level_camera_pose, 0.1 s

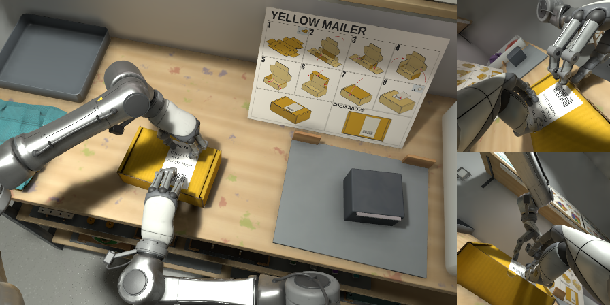R -121 868 344, 18 57 80, 13 -82 56, 29, tips 15 28 134, 26 73 135, 7 73 135, -11 44 71. L -96 889 442, 1 100 0, -96 1 28, 34, tips 15 -26 133, 25 -77 135, 7 -76 134, -11 -44 70. Base. Camera 969, 2 90 44, 100 -2 0
R470717336518557580513418556029t500500500i500500500m500500500r500500500 L476722361501600500404501528034t500500500i500500500m500500500r500500500 B500500500

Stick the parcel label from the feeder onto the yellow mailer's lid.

R472714329515560579511420559048t498489500i500511500m500511500 L476722361501600500404501528037t500501501i500499500m500498501
